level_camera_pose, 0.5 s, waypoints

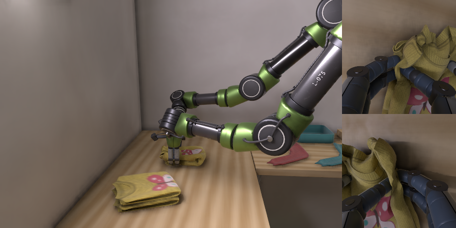R 8 445 1240, -9 94 -33, 7 33 94, 1, tips 0 -14 145, 12 4 147, -12 4 147. L -1 445 1124, -1 95 32, 7 -32 94, 0, tips 0 10 146, 12 -7 147, -12 -7 147. Base. Camera 467, -1 23 97, 100 3 0
R502611560491594467507533594001t500500500i500500500m500500500 L500611531499595532507468594000t500500500i500500500m500500500 B500500500

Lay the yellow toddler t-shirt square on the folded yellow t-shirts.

R504600560481593470507532594000t500531482i500475486m500477487 L502600531489594533507468594000t500469481i500524486m500525486
